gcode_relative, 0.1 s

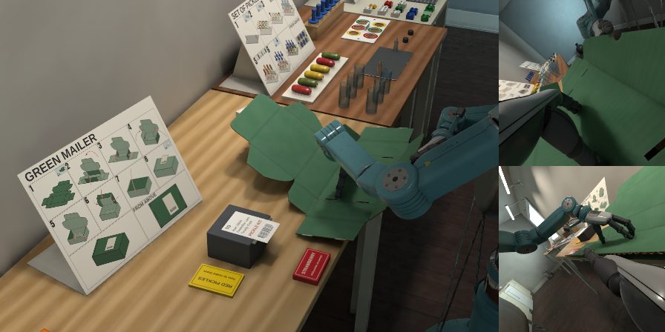R 234 13 915, -55 81 -20, 84 53 -15, 28, tips 56 104 74, 22 140 101, 4 153 102. L 463 74 873, 1 -2 -100, -2 100 -2, 96, tips 15 15 122, 21 -105 124, 5 -104 125. Base. Camera 69 1526 1912, 35 -75 -55, -91 -42 0

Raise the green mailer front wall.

T1 G91 G1 X12.7 Y-1.5 Z3.0 A-1.3 B0.4 C1.1 S27.5
T1 M100 (middle) -0.1 -0.6 1.1
T2 M100 (thumb) 0.4 -1.0 0.5
T2 M100 (middle) -1.3 -1.2 0.1
